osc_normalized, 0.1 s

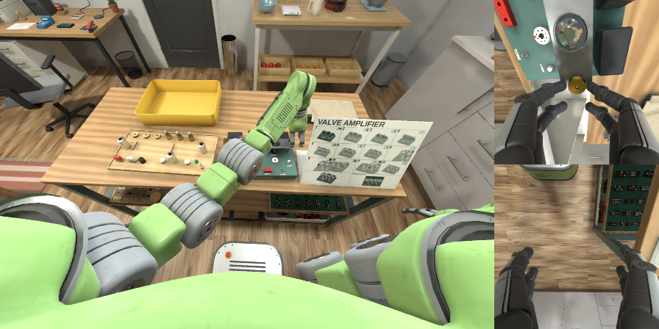R 217 -594 868, 0 0 -100, 100 3 0, 126, tips 18 -74 147, 18 74 147, -18 74 147, -18 -74 147. L 572 -194 914, -2 -19 -98, 100 -7 -1, 29, tips 18 22 147, 18 -23 147, -18 -23 147, -18 22 146. Base. Camera 100 0 1476, 52 2 -86, 4 -100 0

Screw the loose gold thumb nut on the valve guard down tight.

[0.000, 0.000, 0.000, 0.000, 0.000, 0.000, -1.00, 0.000, 0.000, 0.000, 0.000, 0.000, 0.000, 0.000, 0.000, 0.000, 0.000, 0.000, 0.000, 0.004, -0.002, -0.005, 0.002, -0.013, 0.104, 0.53, 0.000, 0.000, 0.000, 0.000, 0.000, 0.000, 0.000, 0.000, 0.000, 0.000, 0.000, 0.000, 0.000, 0.000, 0.000]
